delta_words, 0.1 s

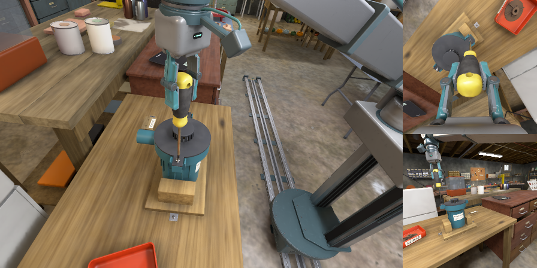R -15 197 307, 0 100 0, -66 0 -75, 34. Base. Camera 607, 8 69 72, 99 -11 0

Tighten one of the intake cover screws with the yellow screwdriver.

R left 1 ccw 37 close 34
